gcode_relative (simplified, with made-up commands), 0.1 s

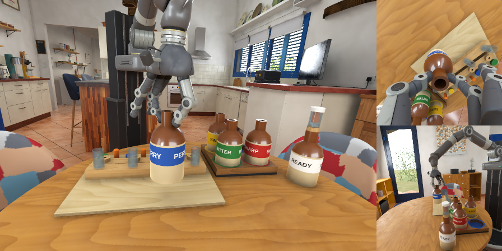R 615 -364 242, -5 -1 -100, -100 -8 5, 29, tips 0 -27 175, 30 98 175, 0 26 177, -30 96 176. Camera 936 -707 348, -58 77 -26, 79 61 5

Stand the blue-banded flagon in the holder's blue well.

G91 G1 X0.7 Y4.5 Z23.2 A0.0 B0.0 C0.0 S14.8
